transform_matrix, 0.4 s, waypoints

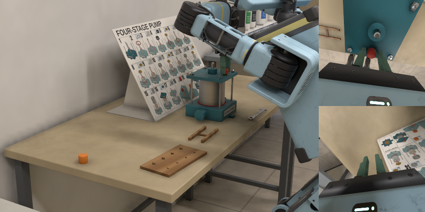R 559 -468 260, -1 0 -100, 20 98 0, 20. L 373 -82 193, 0 0 -100, -2 -100 0, 35. Base. Camera -347 1681 638, 48 -82 -30, -86 -50 0
right matrix: -0.979 0.202 -0.007 0.559 0.202 0.979 0.004 -0.468 0.008 0.002 -1.000 0.260; gripper: 0.020
left matrix: 1.000 -0.021 -0.003 0.373 -0.021 -1.000 0.000 -0.082 -0.003 0.000 -1.000 0.193; gripper: 0.035
base: 0.000 0.000 0.000

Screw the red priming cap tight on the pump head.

right matrix: -0.979 0.203 -0.009 0.559 0.203 0.979 0.003 -0.468 0.009 0.002 -1.000 0.260
left matrix: 0.617 0.787 -0.001 0.373 0.787 -0.617 -0.002 -0.082 -0.002 0.000 -1.000 0.194
